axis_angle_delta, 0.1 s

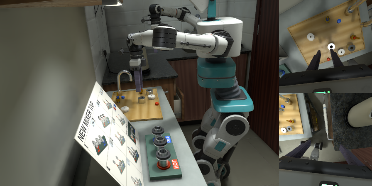R 400 -241 1070, 0 0 -100, 0 -100 0, 128. L 446 197 950, 0 1 -100, -1 -100 -1, 42. Base. Camera 188 1274 1367, 22 -90 -37, -98 -20 -9

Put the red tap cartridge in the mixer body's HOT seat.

right position: 0.0 0.0 0.0; rotation: 1.00 0.08 0.05 0.1
left position: 1.1 -5.4 0.1; rotation: -0.06 -0.07 1.00 5.5
base: 0.0 0.0 0.0
